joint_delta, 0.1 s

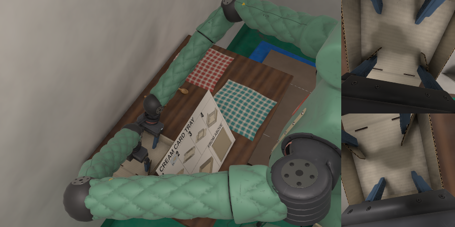R joints 71 30 -116 91 75 -38 -17, 702 -44 17, 3 31 -95, 100 -9 0, 70. L joints 75 26 -120 93 71 -55 -19, 688 71 27, 0 0 -100, -100 9 0, 110. Torso joints 935. Base. Camera 136 738 1534, 29 -51 -81, -87 -49 -1

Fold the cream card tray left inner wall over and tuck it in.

R496498498495495503502500 L502517501501503503483501 B500500500
